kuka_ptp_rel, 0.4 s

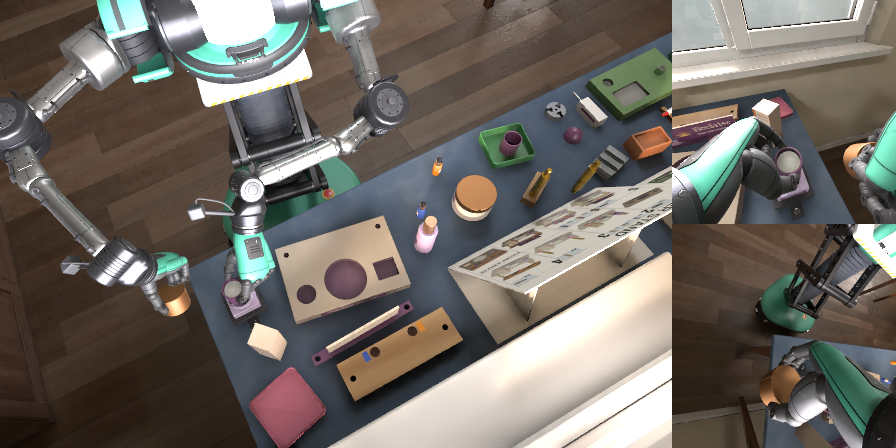R joints 107 55 -100 86 106 -88 -130, 541 -297 115, 46 -7 -89, -82 36 -45, 51, tips 15 13 124, 24 79 125, 5 80 125, -10 43 56, -22 41 51. L joints 74 7 -74 87 27 -71 101, 564 -170 110, 12 -52 -85, -98 -22 0, 24, tips 15 -19 124, 15 -72 125, 7 -45 62, -10 -42 56, -22 -42 51. Torso joints 218. Base. Camera 902 -12 1026, -40 8 -91, 30 95 -5

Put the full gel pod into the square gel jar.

R: PTP_REL {A1 -0.02, A2 0.01, A3 0.00, A4 -0.05, A5 0.01, A6 0.01, A7 -0.06}
R: GRIP(36.0)
L: PTP_REL {A1 -0.24, A2 -0.08, A3 -0.13, A4 -0.13, A5 -0.27, A6 0.17, A7 0.10}
L: GRIP(8.5)
